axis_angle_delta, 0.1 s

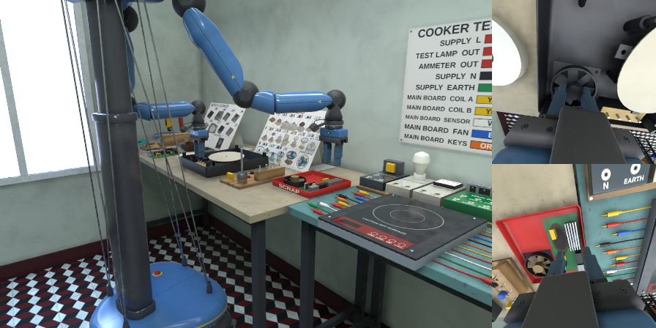R 402 -605 111, -1 0 -100, -23 -97 1, 38. L 317 56 63, -2 0 -100, -23 -97 0, 31. Base. Camera -730 -1200 412, 72 65 -24, 67 -74 -2

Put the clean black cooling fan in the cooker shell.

right position: 0.0 0.0 0.0
left position: 0.0 0.0 -1.4; rotation: -0.46 -0.86 -0.23 0.2; gripper: 2.0
base: 0.0 0.0 0.0
